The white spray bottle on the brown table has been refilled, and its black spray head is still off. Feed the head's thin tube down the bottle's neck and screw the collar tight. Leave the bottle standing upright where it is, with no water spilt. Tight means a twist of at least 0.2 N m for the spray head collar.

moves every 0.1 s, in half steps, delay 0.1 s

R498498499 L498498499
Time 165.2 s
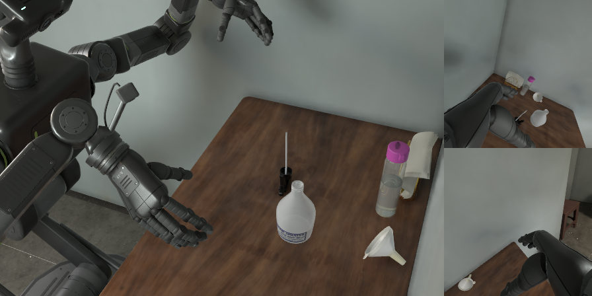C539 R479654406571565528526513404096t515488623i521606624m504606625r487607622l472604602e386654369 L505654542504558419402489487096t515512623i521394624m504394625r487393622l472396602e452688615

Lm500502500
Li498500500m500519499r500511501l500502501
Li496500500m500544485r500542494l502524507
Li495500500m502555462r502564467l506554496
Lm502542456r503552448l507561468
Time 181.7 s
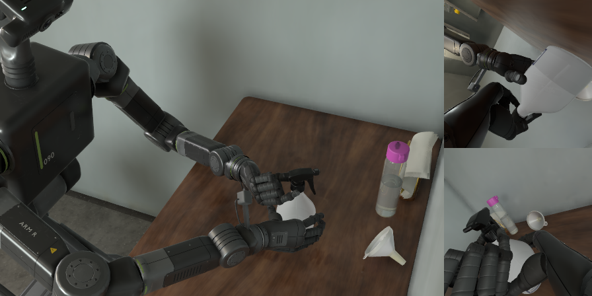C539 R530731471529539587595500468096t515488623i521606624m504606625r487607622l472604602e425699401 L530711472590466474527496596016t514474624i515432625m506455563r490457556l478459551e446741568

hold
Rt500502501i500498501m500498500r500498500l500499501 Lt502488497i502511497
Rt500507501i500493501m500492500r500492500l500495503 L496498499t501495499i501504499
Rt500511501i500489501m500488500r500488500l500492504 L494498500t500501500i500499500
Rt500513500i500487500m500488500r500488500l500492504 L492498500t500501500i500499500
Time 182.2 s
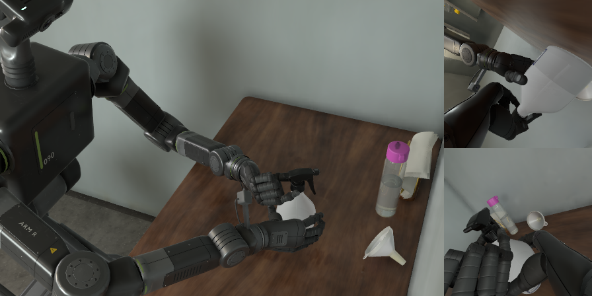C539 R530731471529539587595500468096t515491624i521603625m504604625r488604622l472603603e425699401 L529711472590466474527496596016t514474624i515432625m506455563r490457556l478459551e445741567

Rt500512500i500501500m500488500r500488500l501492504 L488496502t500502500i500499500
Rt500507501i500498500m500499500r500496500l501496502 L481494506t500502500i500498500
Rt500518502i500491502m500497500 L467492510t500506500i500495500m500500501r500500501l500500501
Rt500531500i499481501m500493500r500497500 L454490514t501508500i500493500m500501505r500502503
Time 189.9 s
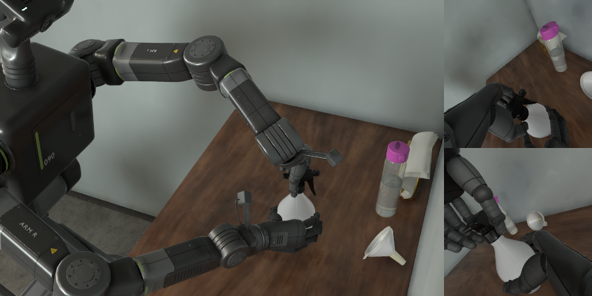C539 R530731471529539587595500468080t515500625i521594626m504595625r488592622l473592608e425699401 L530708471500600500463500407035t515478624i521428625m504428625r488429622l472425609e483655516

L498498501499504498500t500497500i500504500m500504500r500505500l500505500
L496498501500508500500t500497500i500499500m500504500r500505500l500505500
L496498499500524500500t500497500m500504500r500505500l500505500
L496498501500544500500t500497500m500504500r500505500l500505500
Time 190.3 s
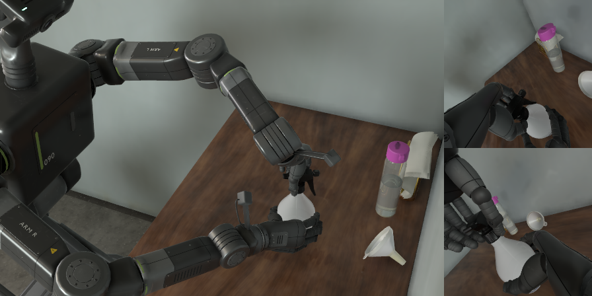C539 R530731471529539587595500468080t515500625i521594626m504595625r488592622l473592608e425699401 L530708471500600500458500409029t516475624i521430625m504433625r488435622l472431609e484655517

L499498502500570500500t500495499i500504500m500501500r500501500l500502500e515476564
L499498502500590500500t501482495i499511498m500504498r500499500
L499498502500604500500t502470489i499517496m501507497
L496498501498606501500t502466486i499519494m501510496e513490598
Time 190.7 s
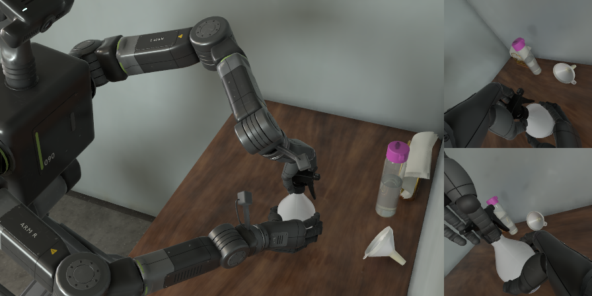C539 R530731471529539587595500468080t515500625i521594625m504595625r488592622l473592608e425699401 L530708471500600500418500443026t516472624i521431625m503433625r488437622l472434609e486650529

L496496501498604501500t502465485i499521494m501511496
L499496502500604500500t502465484i499523492m501513495r500501500l500502500
L499498502500604500500r500502500e502518589
L499498502498602501500
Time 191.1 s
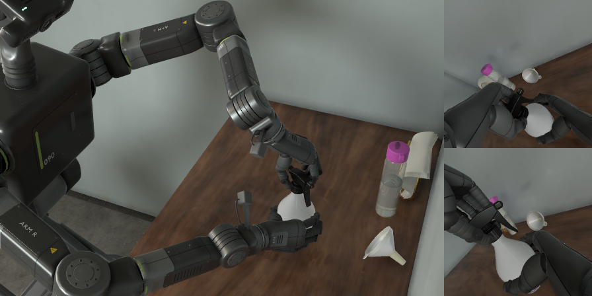C539 R530731471529539587595500468080t515500625i521594625m504595625r488592622l473592608e425699401 L530708471500600501401500515024t517471624i521431625m504433625r488437622l472435609e488650550

L498496501498596501500
L500498500498592501500e499530544
L500498500498588501500
L500498500500586500500
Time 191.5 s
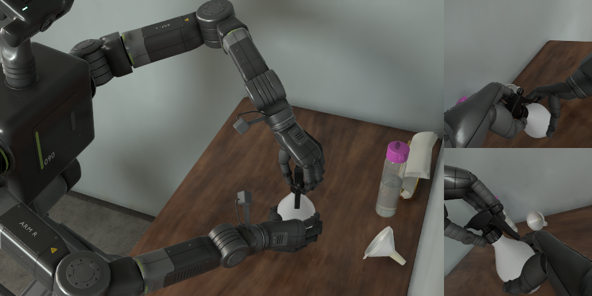C539 R531731471529539587595500468080t515500625i521594626m504595625r488592622l473592608e425699401 L530708471500600500432500573024t516471624i521431625m504433625r488438622l472436609e488655563

L500498500499586498500
L499496498499590498500e512566471
L498498499500594500500
L498498499500600500500
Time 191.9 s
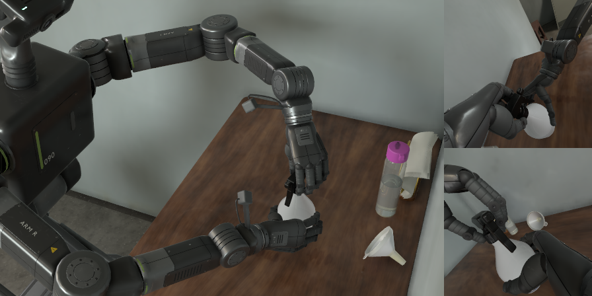C539 R531731471529539587595500468079t515500625i521594626m504595625r488592622l473592608e425699401 L531708471500600500487500599024t516471624i521431625m504433625r488438622l472436609e489664563

L498498499500602500500
L495498497500588500500
L495498497502566499500
L494498500502538499500t501466485m501514495
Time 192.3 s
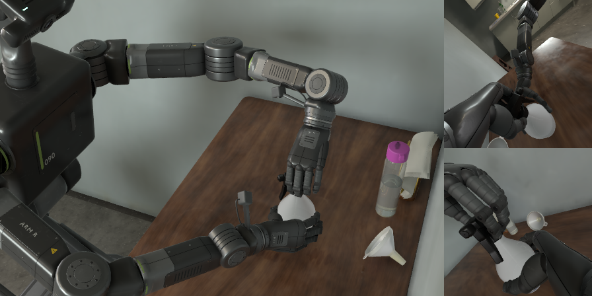C539 R531731471529539587595500468080t515500625i521594626m504594625r488592622l473592608e425699401 L531708471499600499549501587024t516470623i521431625m504433625r488438622l472436609e491670546

L494498502502516499500
L496498501
hold
Lt501472489i500520494m501513495
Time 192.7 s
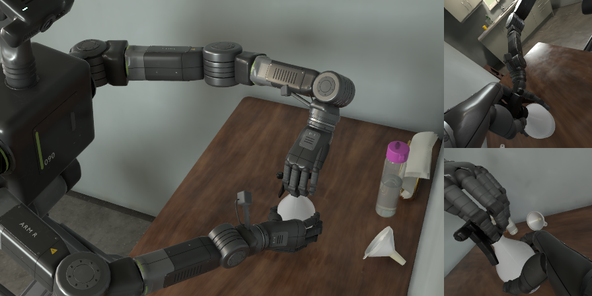C539 R531731471529539587595500468080t515500625i521594626m504594625r488592622l473592608e425699401 L531708471499600499559501581024t515471624i521431625m504433625r488438622l472436609e491669538

Lt500484495i500511497m501507497
L496496501t500498500i500501500m500501500
L496494501t500501500i499499500m500499500r500499500l500499500
Li499498500m500498500r500498500l500498500
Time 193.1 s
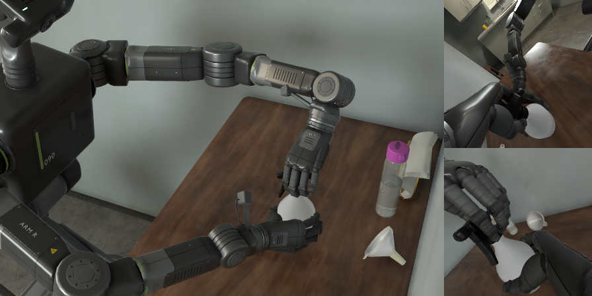C539 R531731471529539587595500468080t515500625i521594626m504594625r488592622l473592608e425699401 L531708471500600500559500581027t515473624i521430626m504432626r488438622l472436609e491669538

L496488499500498500500t500500499i499498500m500498500r500497500l500497500
L496478499t500501500i500497500m500497500r500496500l500496500
L496462501500488500500t500509500i500493500m500493500r500489500l500489500
L496442501500468500500t500511500r500489500l500488500
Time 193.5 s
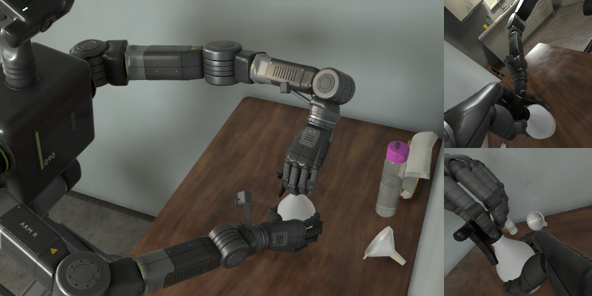C539 R531731471529539587595500468080t515500625i521594626m504594625r488592622l473592608e425699401 L531705471499600500558500582032t515475624i521427626m503429626r488435622l472432609e491668538

L499434502499442498500t500508500i500497500r500490500
L499444502499418498500t500503500i500501500e499474588
L496464501500404500500e493472590
L496482499500400500500
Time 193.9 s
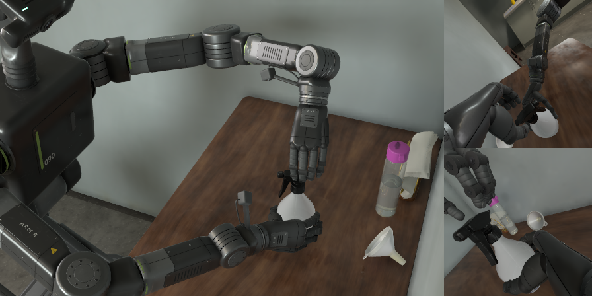C539 R531731471529539587595500468079t515500625i521594626m504594625r488592622l473592608e425699401 L531694472500600500516500599046t515484624i521423626m504424626r488423622l472421609e491664551

L495494497498402501500
L495498497498404501500
L495498497498402501500e491460513
L497496497500402500500
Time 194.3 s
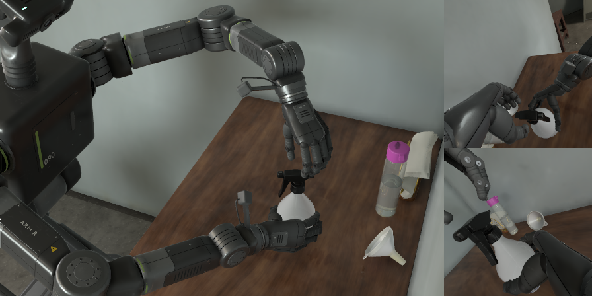C539 R530731471529539587595500468079t515500625i521594626m504594625r488592622l473592608e425698401 L531693471500600500449500586045t515484624i521424626m504424626r488423622l472421609e489658563

L498496499500400500500
L497496497500396500500
L497498497500390500500e499464425
L497498497500390500500
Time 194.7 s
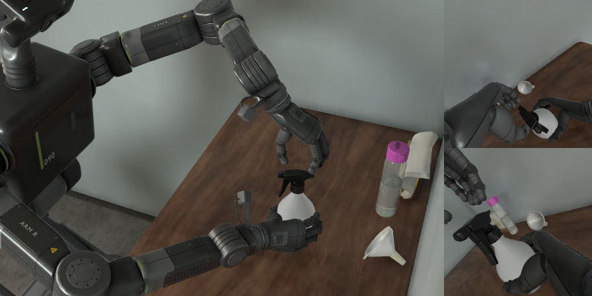C539 R530731471529539587595500468079t515500625i521594626m504594625r488592622l473592608e425699401 L531693471500600500405500531045t515484624i521424626m504424626r488423622l472421609e488650558

L498496499500388500500
Rt500532498r500494501 L496500499501388502500e490490388
L496506499502386501500
L496520499502392501500e480504383
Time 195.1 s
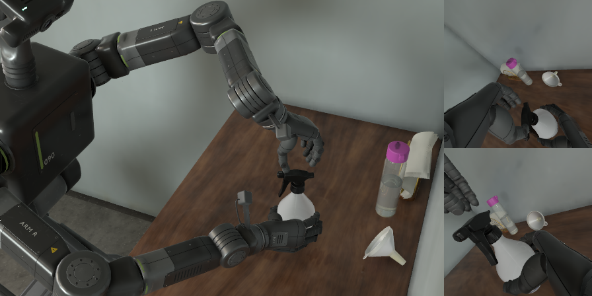C539 R530731471529539587595500468080t515500625i521594626m504594625r487592622l473592608e425699401 L531693471500600499411500455045t515484624i521424626m504424626r488423622l472421609e487645540

Rm500491500r501496500 L495540497502402501500e477524396
L496548499500428500500
L496554501501458502500
L497548503501480502500
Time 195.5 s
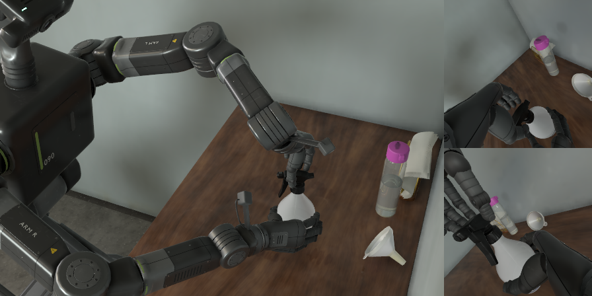C539 R530731471529539587595500468080t515500625i521594626m504594625r488592622l473592608e425699401 L531701471501600500452500412045t515484624i521424626m504424626r488423622l472421609e483649520

L496534501500492500500
L496518501
hold
L498500501500500500500
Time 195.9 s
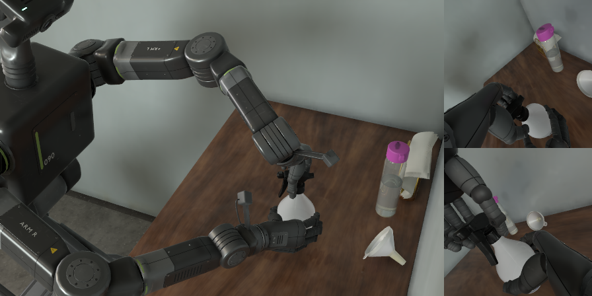C539 R530731471529539587595500468080t515500625i521594626m504594625r488592622l473592608e425699401 L530708471500600500458500409045t515484624i521424626m504424626r488423622l472421609e484654518

hold
hold
Lt500496501i500504500m500504500r500504500l501503500
L498498501500502500500t500494501i500506500m500506500r500505500l501504500
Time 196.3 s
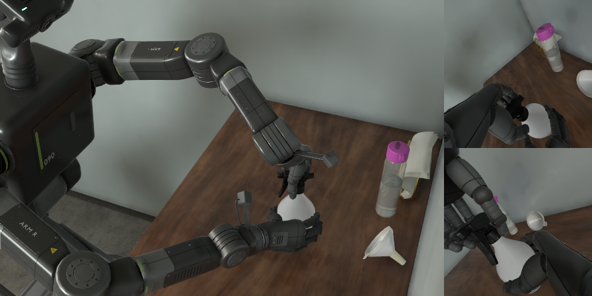C539 R530731471529539587595500468080t515500625i521594626m504594625r488592622l473592608e425699401 L531708471500600500458500409045t515484624i521424626m504424626r488423622l472421609e484654518

L498498501500504500500t500495500r500505500l500504500
L499496502500504500500t500494500i500506500m500506500r500505500l500504500
L497496503500504500500t500494500i500506500m500506500r500505500l500504500
L496498501500504500500i500503500m500506500r500505500l500504500
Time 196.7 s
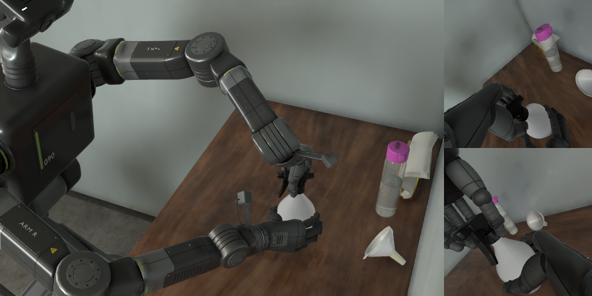C539 R530731471529539587595500468080t515500625i521594626m504594625r488592622l473592608e425699401 L531708471500600500456500410031t515477625i521430626m504431626r488429622l472426609e484654518

L498498501500504500500t500499500i500500499m500506500r500506500l500504500
L498498501500508500500t500492498i500506499m501502499r500507500l500507500
L498498501500524500500t502477492i500515496m501506497r500506500l500508500
L496498501500544500500t503469489i500518495m501507496e508480539
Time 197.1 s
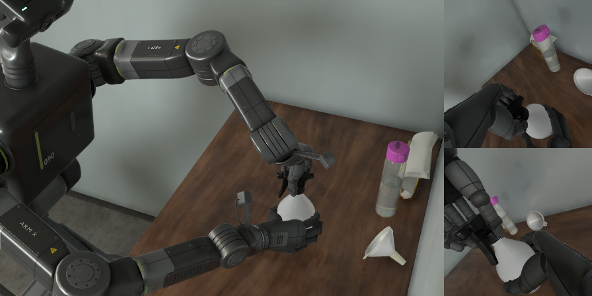C539 R530731470529539587595500468080t515500625i521594626m504594625r488592622l473592608e425699401 L531708471500600500451500413027t515475625i521432626m504434626r488437622l472433610e484654519

L497498503500570500500m500509497
L497496503500592500500t502473490i499518494
L499496502498602501500
L499498502498604501500t502469488i498520493m501510496e511494599
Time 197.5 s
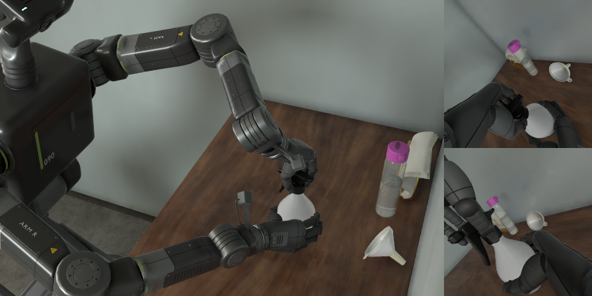C539 R531731471529539587595500468080t515500625i521594626m504594625r488592622l473592608e425698401 L530708471500600501414500449024t516472624i522432626m503434626r488439622l472437609e487650532

L498498501498606501500t502466485i498522492m501511495
L496498501500606500500t503462483i499524492m501512495
L498498501500606500500t503463483i499525491e500520590
L499496502498604501500
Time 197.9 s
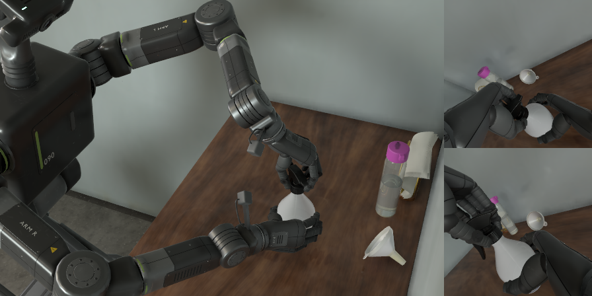C539 R530731471529539587595500468080t515500625i521594626m504594625r488592622l473592608e425698401 L530708471500600501402500521024t516472624i521432626m503434625r488439622l472437609e488650552

L499496502498598501500i499525491
L501498502498592501500
L500498500498588501500e503536518
L500496500498584501500
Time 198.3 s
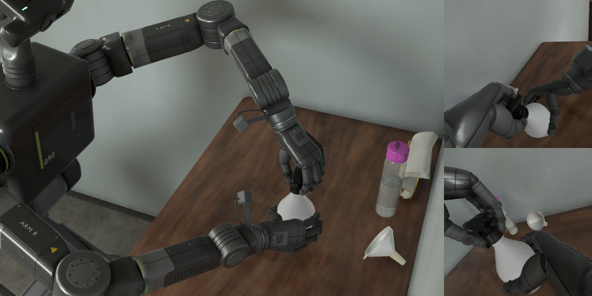C539 R531731471529539587595500468080t515500625i521594626m504594625r488592622l473592608e425699401 L530708472500600501438499578024t516471624i522432626m503434625r488439622l472437609e488656564

L499496498500586500500e511560480
L499498498500590500500e513572459
L498498501500598500500
L498498501500604500500
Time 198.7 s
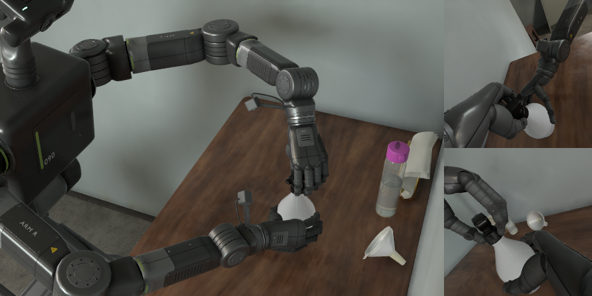C539 R531731471529539587595500468080t515500625i521594626m504594625r488592622l473592608e425699401 L531708472499600500495500600024t516471624i522432626m503434625r488439622l472437609e490667561

L498498499500602500500
L497498497499584498500t502464484m501513495
L496498499499564498500
L496498501501536498500
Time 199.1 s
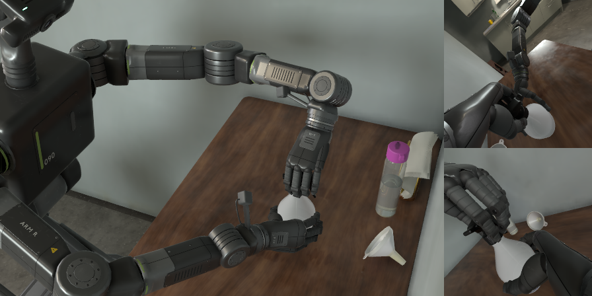C539 R531731471529539587595500468080t515500625i521594626m504594625r488592622l473592608e425699401 L531709471499600499557501582024t516471624i522432626m503434626r488439622l472437609e491670542

hold
hold
L498498501502500499500
hold
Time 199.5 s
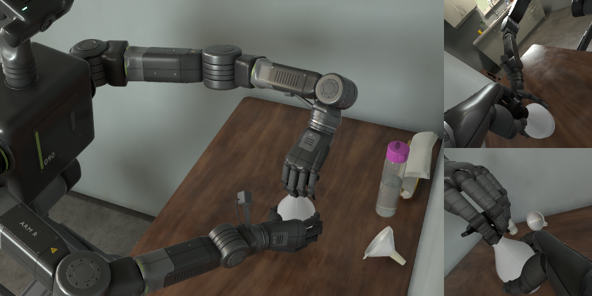C539 R531731471529539587595500468080t515500625i521594626m504594625r488592622l473592608e425699401 L531709471500600500565500576024t516471624i522432626m503434626r488439622l472437609e490669535

hold
hold
L496496501t501481494i499513496m501507497
L496494501t500499500i500501500m500501500
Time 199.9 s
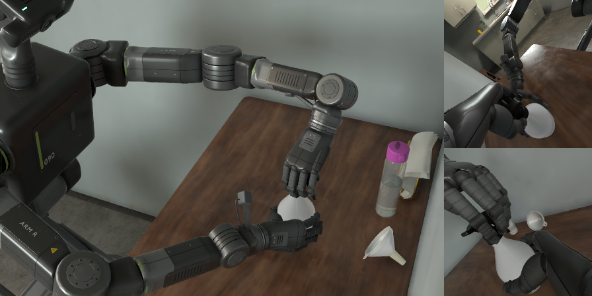C539 R531731471529539587595500468080t515500625i521594626m504594625r488592622l473592608e425699401 L531709471500600500565500576024t516471624i522432626m503434626r488439622l472437609e490669534

Lt500501500i500499500m500499500r500499500l500499500
L496492501t500501500i500498500m500498500r500498500l500498500
L496482501500498500500t500501500i500498500m500498500r500497500l500497500
Ri500483501r499495501 L496470501500494500500t500502500i500498500m500497500r500496500l500496500
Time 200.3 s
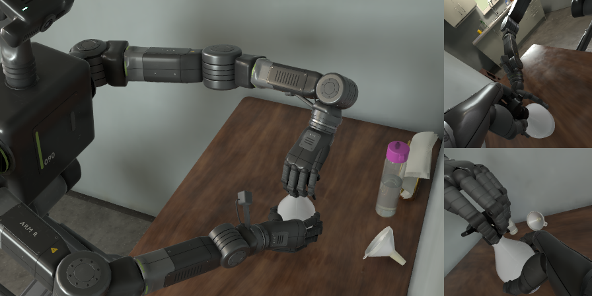C539 R531731471529539587595500468080t515500625i521594626m504594625r488592622l473592608e425699401 L531708471500600500565500576029t516474624i522429626m503432626r488438622l472436609e490669534

L496452499500480500500t500509499i500493499m500493499r500487500l500489500
L496440499500460500500i499493499m501492499r500486500l500488500e504474549
Rr500496500e499504502 L496440501500434500500t499506500i499496500l500489500e506474582
L497452503500414500500m501498500e502480598
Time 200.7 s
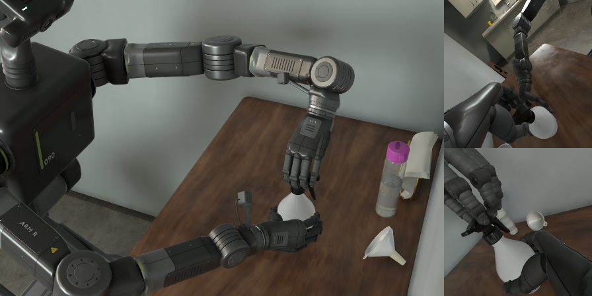C539 R531731471529539587595500468080t515500625i521594626m504594625r487592622l473592608e425698401 L531698471500600500548500588044t516482624i522423625m504424625r488425622l472424610e490665539

L496472501500402500500i500501500r500499500e495486595
L498486499498398499500e491480582
L495494497498400499500e489474562
L495498497498404501500
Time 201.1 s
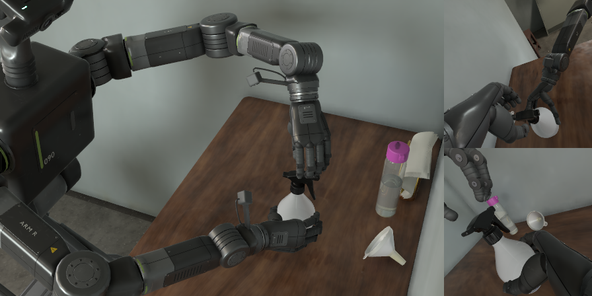C539 R530731471529539587595500468080t515500625i521594626m504594625r487592622l473592608e425699401 L531693472500600500482500598045t515483624i521423625m504424625r488423622l472421610e490661559

L495498497498402501500
L497496497498404501500e493454490
L497498497500400500500
L497496497500398500500
